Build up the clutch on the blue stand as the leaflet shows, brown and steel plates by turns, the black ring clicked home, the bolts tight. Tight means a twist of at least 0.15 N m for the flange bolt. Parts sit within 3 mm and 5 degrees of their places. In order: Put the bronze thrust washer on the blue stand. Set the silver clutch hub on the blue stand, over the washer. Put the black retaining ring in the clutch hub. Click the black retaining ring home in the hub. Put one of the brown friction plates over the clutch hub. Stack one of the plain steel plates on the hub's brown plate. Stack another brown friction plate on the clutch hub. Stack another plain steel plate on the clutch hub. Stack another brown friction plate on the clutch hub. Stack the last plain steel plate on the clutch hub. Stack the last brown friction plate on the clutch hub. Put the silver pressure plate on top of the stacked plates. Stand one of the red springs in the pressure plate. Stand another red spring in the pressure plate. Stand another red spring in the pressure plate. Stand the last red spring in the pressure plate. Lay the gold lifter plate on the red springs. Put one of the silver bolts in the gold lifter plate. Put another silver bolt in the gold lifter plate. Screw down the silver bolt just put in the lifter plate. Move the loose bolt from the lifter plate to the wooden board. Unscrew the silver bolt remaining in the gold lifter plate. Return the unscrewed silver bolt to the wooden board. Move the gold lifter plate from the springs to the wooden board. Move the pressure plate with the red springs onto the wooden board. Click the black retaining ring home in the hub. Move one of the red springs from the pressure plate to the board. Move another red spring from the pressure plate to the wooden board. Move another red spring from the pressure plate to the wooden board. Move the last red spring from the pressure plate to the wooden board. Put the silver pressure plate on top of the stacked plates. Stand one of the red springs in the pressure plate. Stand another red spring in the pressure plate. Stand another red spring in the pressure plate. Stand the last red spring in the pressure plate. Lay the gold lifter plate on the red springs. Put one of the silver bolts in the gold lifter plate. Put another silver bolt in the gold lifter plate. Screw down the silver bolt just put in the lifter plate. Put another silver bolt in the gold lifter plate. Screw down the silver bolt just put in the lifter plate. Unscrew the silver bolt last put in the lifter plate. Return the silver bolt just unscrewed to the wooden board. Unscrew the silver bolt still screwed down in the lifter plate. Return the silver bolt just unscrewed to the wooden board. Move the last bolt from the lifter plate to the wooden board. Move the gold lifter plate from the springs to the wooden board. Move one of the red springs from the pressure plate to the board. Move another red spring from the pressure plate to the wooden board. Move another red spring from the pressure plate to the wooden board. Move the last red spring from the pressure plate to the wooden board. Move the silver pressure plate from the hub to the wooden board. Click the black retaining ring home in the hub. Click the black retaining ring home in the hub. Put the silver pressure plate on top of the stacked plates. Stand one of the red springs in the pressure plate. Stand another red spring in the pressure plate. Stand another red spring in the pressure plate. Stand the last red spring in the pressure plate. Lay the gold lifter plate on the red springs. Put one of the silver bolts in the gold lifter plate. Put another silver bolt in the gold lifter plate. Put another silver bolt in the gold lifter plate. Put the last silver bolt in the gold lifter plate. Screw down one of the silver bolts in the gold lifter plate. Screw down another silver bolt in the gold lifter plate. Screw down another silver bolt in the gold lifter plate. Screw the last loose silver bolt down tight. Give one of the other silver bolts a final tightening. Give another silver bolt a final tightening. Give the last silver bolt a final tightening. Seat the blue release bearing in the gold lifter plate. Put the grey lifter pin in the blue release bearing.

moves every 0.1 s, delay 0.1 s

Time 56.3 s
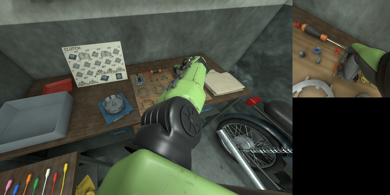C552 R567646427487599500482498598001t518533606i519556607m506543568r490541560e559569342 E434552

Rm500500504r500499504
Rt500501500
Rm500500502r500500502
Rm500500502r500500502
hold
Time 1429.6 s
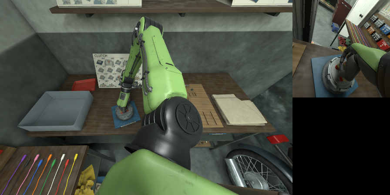C552 R468649339500600500460500408000t515536607i522555608m507545569r489541561e505537354 E434552

Rt497502499i502499500
Rt496500499i503501500
Rt495498499i502504500
Rt498497499
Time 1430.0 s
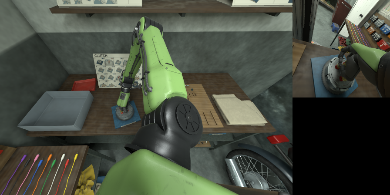C552 R468649339500600500460500408000t511537606i526553608m507545569r489541561e506537354 E434552

Rt502497500i497505500
Rt507496500i493504500
Rt510497500i491503500
Rt508499500i494500500
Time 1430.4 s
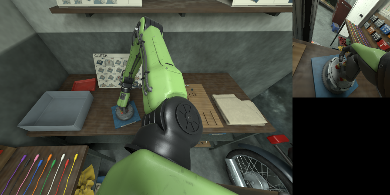C552 R469650339500600500460500408003t512534605i524559608m507545569r489541561e506537354 E434552

Rt504502500i498496500
Rt501506499i501492499
Rt500508498i501491498
Rt498506498
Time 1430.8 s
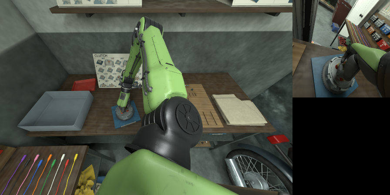C552 R468650339500600500460500408001t520535605i519557608m507545569r489541561e506537354 E434552

Ri501494497
hold
Rt498506497
Rt498507497i502493497
Rt497507497
Ri502493497
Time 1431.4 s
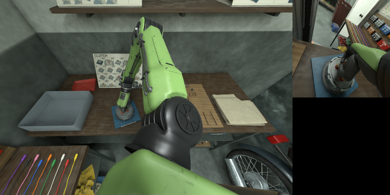C552 R468649339500600500460500408001t517535606i519556608m507545569r489541561e506537354 E434552

hold
Rt499508497
Rt498500500i502500500
Rt497499499i503503499
